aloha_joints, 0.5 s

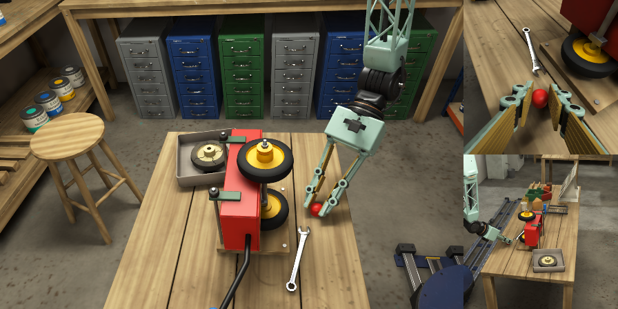R joints 33 57 131 100 49 -11, 635 -92 792, 43 61 -67, 82 -58 0, 28. Torso joints 144. Base. Camera 764 428 1453, 11 -72 -69, -99 -9 -7
[0.574, 0.990, 2.290, 1.737, 0.852, -0.186, 0.16, 0.144, 0.000, 0.000, 0.000]

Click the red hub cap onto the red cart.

[0.572, 0.907, 2.323, 1.711, 0.843, -0.121, 0.00, 0.144, 0.000, 0.000, 0.000]
